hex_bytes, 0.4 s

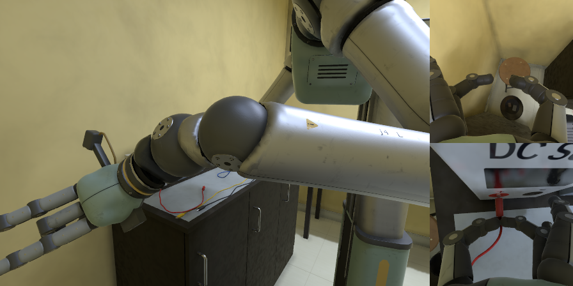R -238 363 921, -28 87 40, 58 -18 79, 0, tips 0 -11 130, 23 78 145, 0 6 132, -23 78 145. L -220 197 321, -78 59 19, 38 20 90, 22, tips 0 21 129, 23 -100 132, 0 -19 131, -23 -100 132. Base. Camera 1270, 0 20 98, 100 -1 0

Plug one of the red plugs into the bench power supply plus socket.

842809824800800800FFF800800800800800800800800800800800800800800800800800800D3B800800800800800800800800800800800800800800800
